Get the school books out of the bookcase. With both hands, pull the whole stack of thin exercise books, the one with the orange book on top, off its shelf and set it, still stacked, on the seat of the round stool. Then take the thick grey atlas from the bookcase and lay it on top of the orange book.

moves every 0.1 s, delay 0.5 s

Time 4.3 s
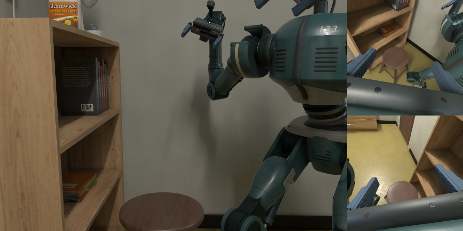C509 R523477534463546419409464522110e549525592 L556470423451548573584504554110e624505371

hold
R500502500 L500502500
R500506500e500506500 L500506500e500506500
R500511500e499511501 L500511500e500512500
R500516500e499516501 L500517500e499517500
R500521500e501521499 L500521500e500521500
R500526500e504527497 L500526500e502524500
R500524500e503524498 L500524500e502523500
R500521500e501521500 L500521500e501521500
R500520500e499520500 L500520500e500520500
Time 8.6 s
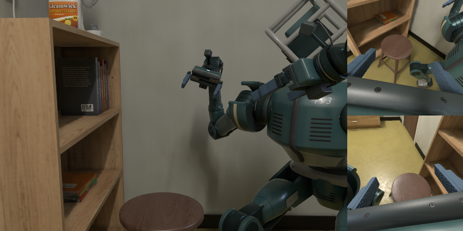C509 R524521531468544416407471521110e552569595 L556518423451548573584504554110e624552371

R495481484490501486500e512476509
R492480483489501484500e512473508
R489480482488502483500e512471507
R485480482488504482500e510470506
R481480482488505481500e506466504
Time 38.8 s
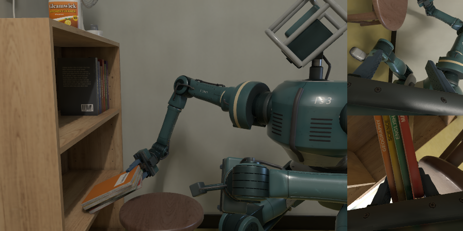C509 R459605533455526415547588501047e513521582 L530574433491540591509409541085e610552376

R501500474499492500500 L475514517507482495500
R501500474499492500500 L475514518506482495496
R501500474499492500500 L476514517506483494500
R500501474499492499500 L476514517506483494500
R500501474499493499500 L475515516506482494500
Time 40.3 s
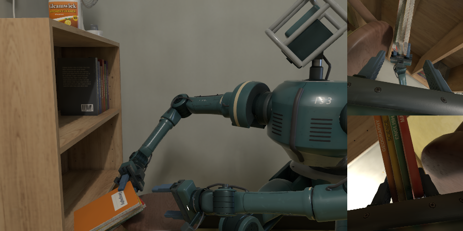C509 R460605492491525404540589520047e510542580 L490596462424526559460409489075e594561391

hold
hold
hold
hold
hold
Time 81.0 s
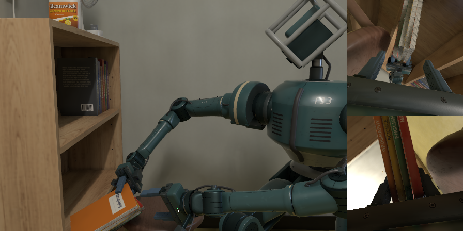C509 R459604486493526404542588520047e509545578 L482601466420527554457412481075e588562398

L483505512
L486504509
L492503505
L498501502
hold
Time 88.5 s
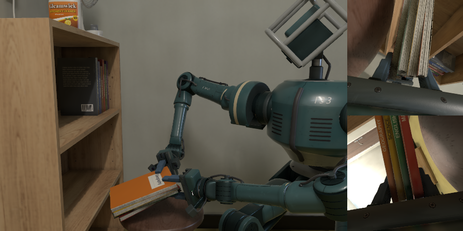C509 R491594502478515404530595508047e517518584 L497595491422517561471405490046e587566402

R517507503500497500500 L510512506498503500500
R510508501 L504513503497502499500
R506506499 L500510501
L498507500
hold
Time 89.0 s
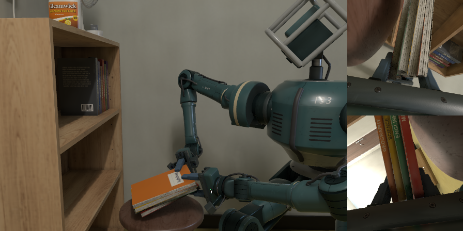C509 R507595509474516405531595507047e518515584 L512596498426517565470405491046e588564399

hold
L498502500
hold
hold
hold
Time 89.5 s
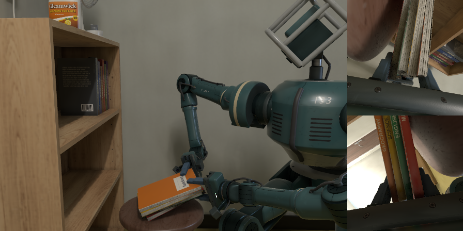C509 R510599511473517405532594508047e516518584 L516600500427518566469406491046e590569399

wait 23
L498502500497501500529
hold
R501498499499498501500
hold
hold
hold
hold
L502499495
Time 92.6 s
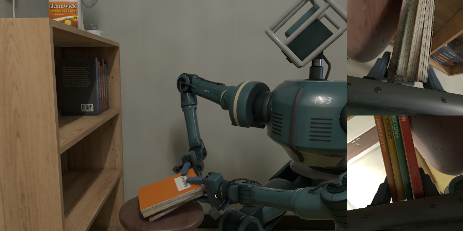C509 R511599510476517405532594509047e516518584 L515601500428519566468405492061e590568400

L504499489
L507499480
L509499474e518498479
L511497469e522497476
L511494468e524496476
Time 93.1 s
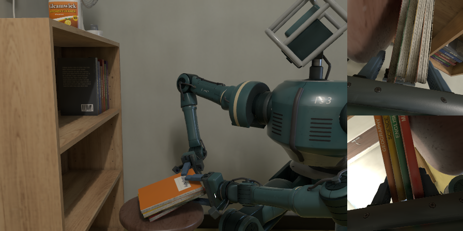C509 R511599511476517404532594509047e516518584 L515601500428519566468405493075e589567400

R503499501499499502500 L510483469e521486476
R507500503498498503500 L508471471e517474475
R513502506498498503500 L511465471e518468475
R518503509498497504500 L516466470e524469475
R521504510498496505500 L523472469e533476476
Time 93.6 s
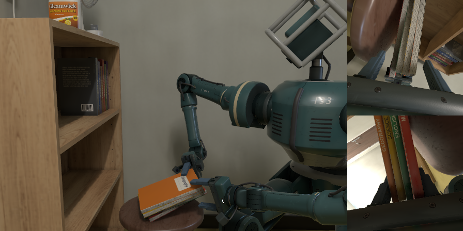C509 R511599511476517404532594509047e516518584 L520600487428520566468405493075e597566391

R520505509498496506500 L529480468501500500500e542484477
R519507508497497507500 L532484469e548492480
R518508508497497507500 L532486471
R515509507497498508500 L526489477
R512510505497498509500 L517493484
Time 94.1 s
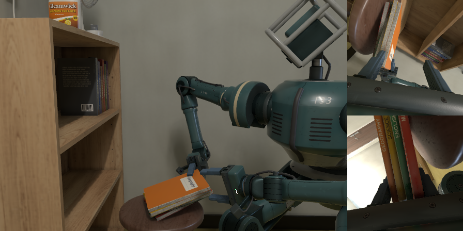C509 R517601514479515403528596508047e516520584 L526585470428520566468405494075e608553377

R508508503497498508500 L508497492
R507506501498498506540 L503499497
R505503499499497505540
R503501499500497503540
R500499500501499502540
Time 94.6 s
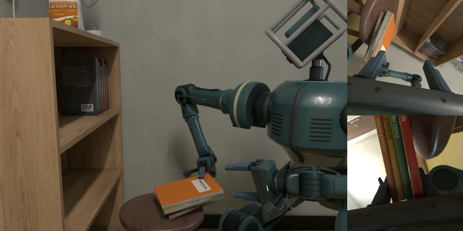C509 R526606518480509402516599506047e514530584 L542578455428520566468405493075e632547368

R500499500501499501538
hold
R500500500
hold
hold
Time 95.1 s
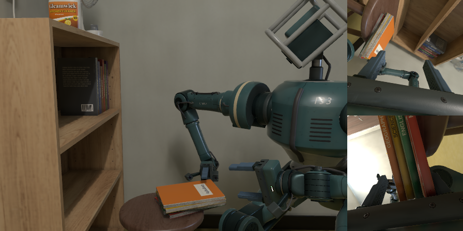C509 R528608519481504402509600503077e514536584 L543577454428519566468405493075e636548367

R504502501
R511505503
R521505507
R529502510500500500496
R532500509
R524499506501500500500
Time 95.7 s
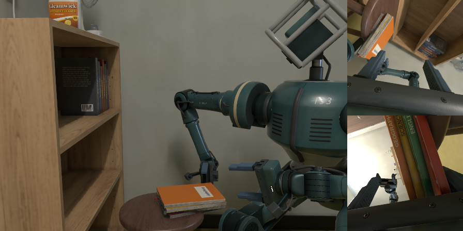C509 R528608519482505402508600503110e514536584 L543577454428519566468405493075e636548367

R511499502
hold
hold
R500496500502499501500
R500491499505499502500
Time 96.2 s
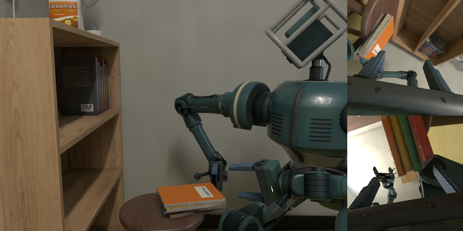C509 R539610522482505402508600504106e514541584 L543577454428519566468405493075e636548367

R497487497507499503500
R492487495508499504500
R485491492506499503500
R480497490
R477499490501500499500
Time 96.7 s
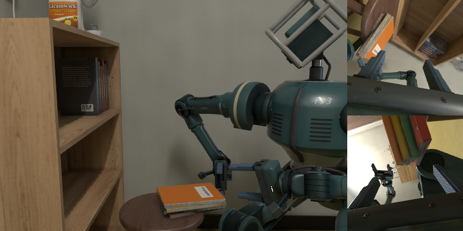C509 R542609523482507402507600506106e514541584 L543577454428519566468405493075e636548367

R476500489502500500500
R476500489
R476499489501499500500
R476499489501499500500
R477499489
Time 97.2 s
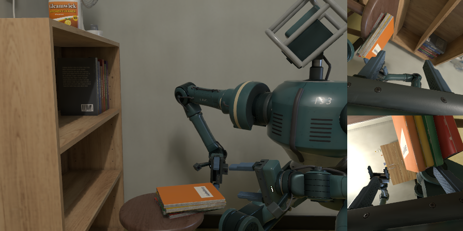C509 R537604519483517403503599516106e514528584 L543577454428519566468405493075e636548367

R479499491501500501500
R483498494e504494503
R494494501
R504488509
R510480519500501500500
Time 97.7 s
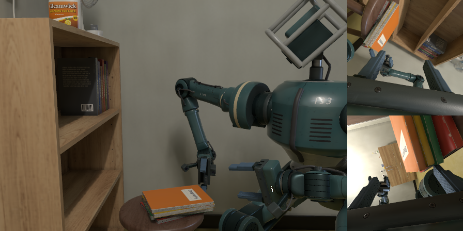C509 R525604514485520403504598519106e515522583 L543577454428519566468405493075e636548367

R510474523499503501497
R499474515497508504500
R485478505495513507497
R477481499494516508500
R474483497494517508500
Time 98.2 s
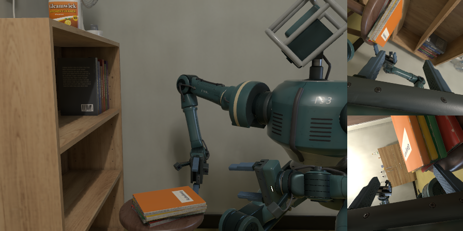C509 R519601513485520403503598520106e516518584 L543577454428519566468405493075e636548367

R474484496494516508500
R475484496494516508496
R475483497494516508500
R475483497494516507500
R475483497494517508500
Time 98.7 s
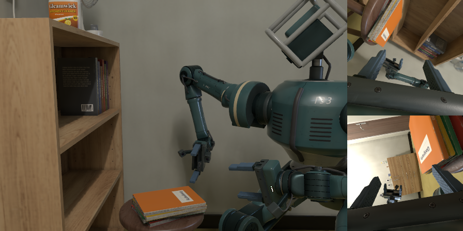C509 R516589519467513406498599514101e520509583 L543577454428519566468405493075e636548367

R475483497494517508496
R476483498494516508500
R476483498494516508500
R476483499494516508500
R476483499493516507495
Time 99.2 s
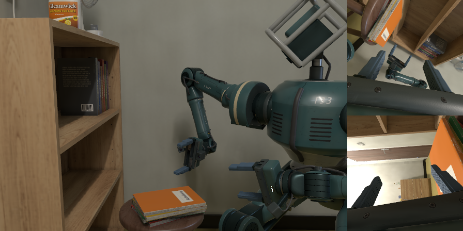C509 R502580517440497420487599506097e521512585 L543577454428519566468405493075e636548367

R476481501492516507500
R475478503491516506500
R474475507490515505500
R473473511488513503495
R473470516485511501500
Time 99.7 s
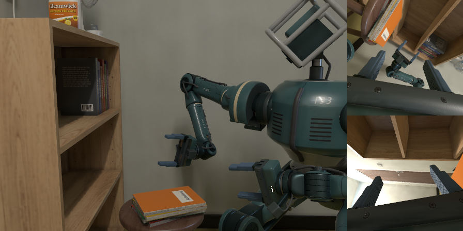C509 R489571517421479443474597501093e520520587 L543577454428519566468405493075e636548367

R474468520483509500497
R476468523482505499500
R477469525482502497500e525481511
R479470526482500496500
R481471526481499496496
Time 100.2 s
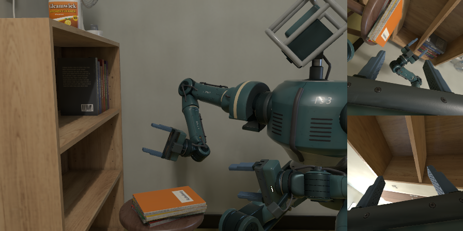C509 R476559520411464471465593493083e518525587 L543577454428519566468405493075e636548367

R483472526482498496500
R483472527482498495500
R483471527482497495500
R483472526482497496495
R483472527482498496500
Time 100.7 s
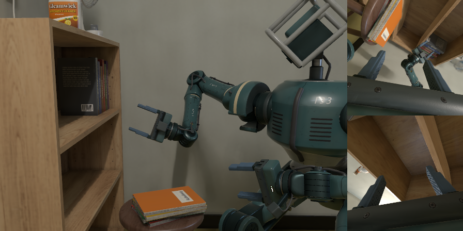C509 R463543532408462491467588466080e529516592 L543577454428519566468405493075e636548367

R483472526482497495500
R483472526482497495500
R482472526482498496496
R482473526482498496500
R483473526482497496500
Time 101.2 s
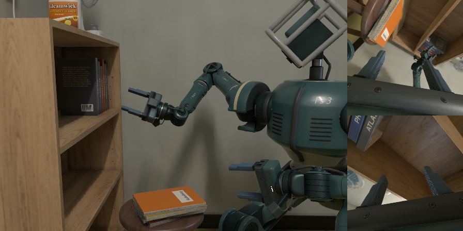C509 R453527545405467499476574437071e546507597 L543577454428519566468405493075e636548367

R484472526482497496500
R483472525482497496496
R483473525482497496500
R483473525482497495500e500484493
R484473525483498496500
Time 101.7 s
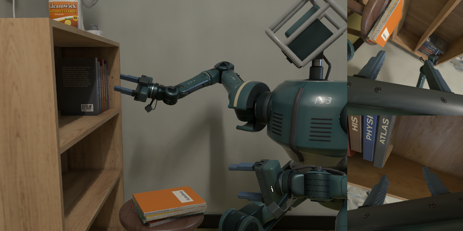C509 R444513559403476503485550415067e557507598 L543577454428519566468405493075e636548367

R485474523484498496497
R488480518487498497500
R493486511492499499500
R497494506496500499500
hold
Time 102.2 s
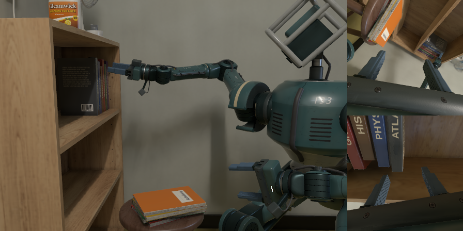C509 R434498573401485504493520402063e559503597 L543577454428519566468405493075e636548367

R500500500500500500500
hold
R499501499
R494501497
R486501494
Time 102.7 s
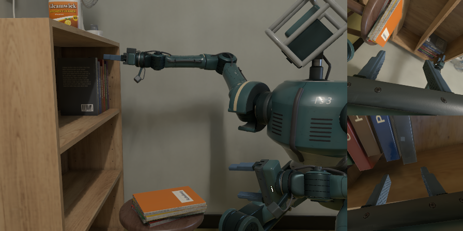C509 R429489581400491504496500400060e557497594 L543577454428519566468405493075e636548367

R480501493
R477501492
R477501495
R478501498
R479500500
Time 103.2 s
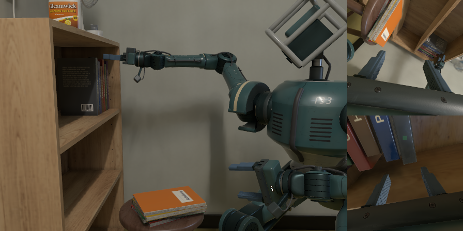C509 R428489580400491503497500400060e556497593 L543577454428519566468405493075e636548367

R479500501
R482500501
R485500500
R492500500
R497500500
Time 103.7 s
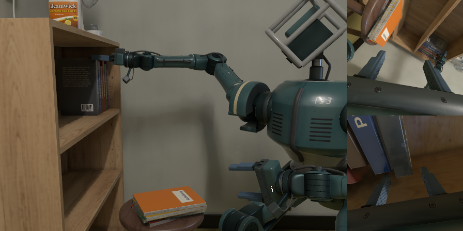C509 R416489577400491504496500400060e544497591 L543577454428519566468405493075e636548367

hold
R500500500500500500460
R500500500500500500460
R500500500500500500460
R500500500500500500467
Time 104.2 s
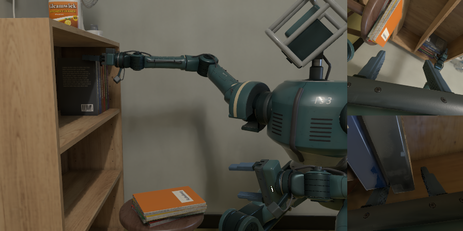C509 R408489578400491504496500400060e536499588 L543577454428519566468405493075e636548367

hold
hold
hold
hold
R501500500
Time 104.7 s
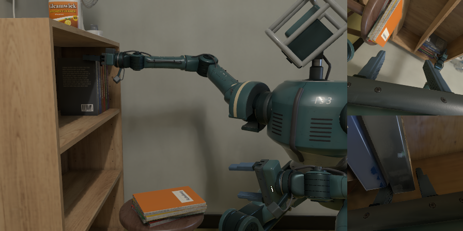C509 R408489578400491504496500400037e536499588 L543577454428519566468405493075e636548367

R506498500
R513496500
R521496499
R526495499e525493506
R528495500e526495506
R527495500e525498506
R523496499e521502506
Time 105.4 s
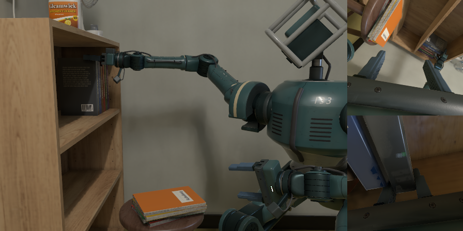C509 R408489578400491504496499400032e537499589 L543577454428519566468405493075e636548367

R518496499500500503526e516504506
R510496500e508504505
Re502505504
hold
hold
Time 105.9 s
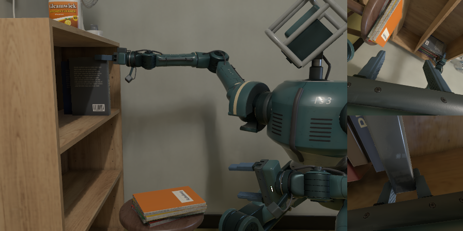C509 R421489577400493503497500400032e549494591 L543577454428519566468405493075e636548367

hold
R500501500
R499506500500500499500
R499513500
R498524500500500498500
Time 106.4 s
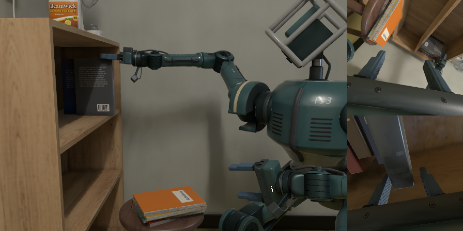C509 R426488577400491504497499400058e554495592 L543577454428519566468405493075e636548367

R497532500500500497500
R496537499500500496500
R497538500500500497500
R497539500500500497500
R497536500500500497500
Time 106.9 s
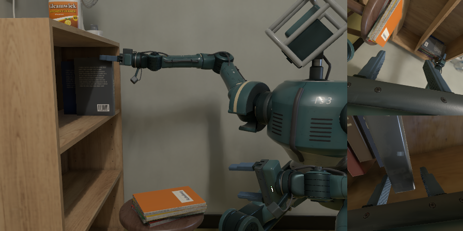C509 R426491577400491503497499400058e553497593 L543577454428519566468405493075e636548367

R498527500500500497500
R499518500
R499508500500500499500
R499503500
R500500500
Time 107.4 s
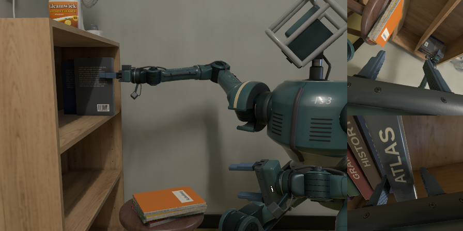C509 R424510577400497503497500400058e551507598 L543577454428519566468405493075e636548367

R500500500500500500460
hold
hold
hold
hold
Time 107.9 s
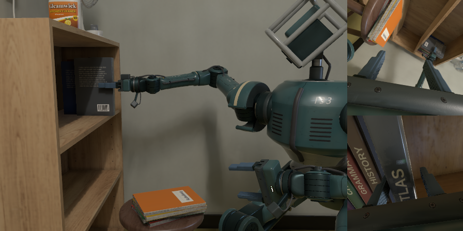C509 R423518577400500503497500400058e549511599 L543577454428519566468405493075e636548367

hold
hold
R500496499
R500491498
R500487498
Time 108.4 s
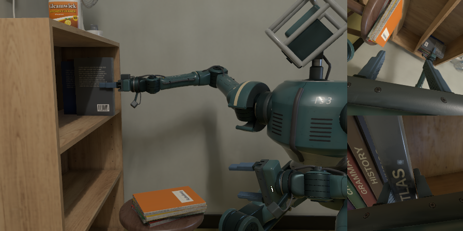C509 R423518577400499503497500400032e549511599 L543577454428519566468405493075e636548367

R501485499
R501489500
R501493500
hold
hold
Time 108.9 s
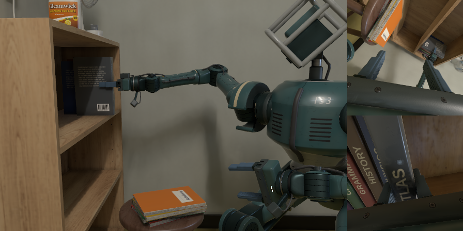C509 R423517576400501503497500400032e549510598 L543577454428520566468405493075e636548367

R500497500500500503500
hold
R505497499
R514497498501499501500e513495501
R522496496502495502500e522499504
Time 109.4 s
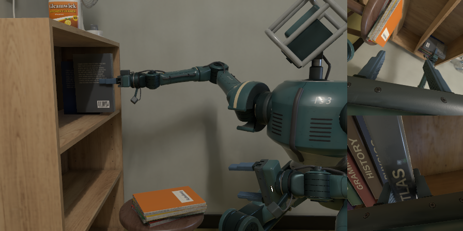C509 R423514576400501503497500400032e550507597 L543577454428519566468405493075e636548367

R526496492504489503500e527510508
R528496488505485503500e529520510
R528496486506483503500e527523509
R528496486506482503500e525526508
R528497486506482503500e521524506
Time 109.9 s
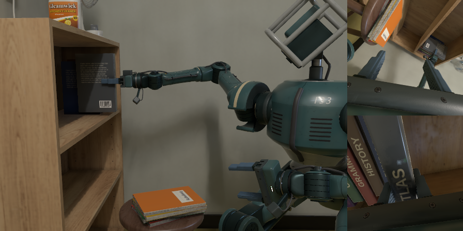C509 R427514576400500502498501400032e552507598 L543577454428519566468405493075e636548367

R529497486506482503500e520524505
R532494483506480505500e518524504
R531495485506481505500e514524503
R527499483506483505500e508522502
R526503481506483506500e506528503
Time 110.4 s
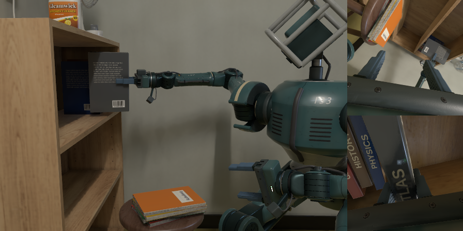C509 R442513570404498472527511404032e567515602 L543577454428519566468405493075e636548367

R524507477505484508500e502533503
R521511475505485511500e499533502
R519514472505485512500e494537500
R518515472505486513500
R519516472505486513500
